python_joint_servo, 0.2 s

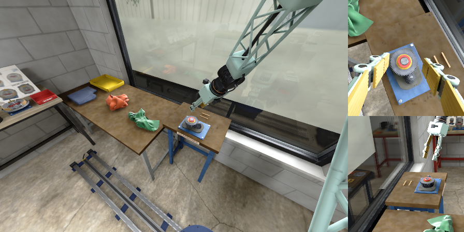R joints -29 27 121 69 15 85, 662 448 1084, 26 43 -87, 86 -51 1, 78. Torso joints 161. Camera 49 254 1595, 61 39 -69, 54 -84 0
arm.servo_j([-0.509, 0.467, 2.109, 1.197, 0.267, 1.491])
arm.gripper.move(0.078)
torso.move(0.161)

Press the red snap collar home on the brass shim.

arm.servo_j([-0.505, 0.455, 2.110, 1.161, 0.273, 1.526])
arm.gripper.move(0.081)
